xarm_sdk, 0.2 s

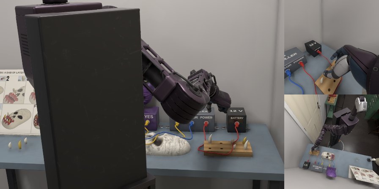R 28 -564 961, 48 -25 -84, -46 -89 0, 25, tips 13 13 104, 13 66 105, 5 36 62, -9 34 55, -18 33 49. Base. Camera -813 347 1390, 79 -55 -28, -58 -81 -5
arm.set_servo_cartesian([28.3, -563.7, 961.5, 179.8, -33.1, -27.1])
arm.set_gripper_position(268)
arm.move_thumb(12.7, 13.0, 104.2)
arm.move_index(12.7, 65.9, 105.2)
arm.move_middle(5.5, 36.3, 62.0)
arm.move_ring(-8.6, 34.2, 55.1)
arm.move_little(-18.2, 33.3, 49.4)
base.move(0.0, 0.0, 0.0)

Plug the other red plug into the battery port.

finish()
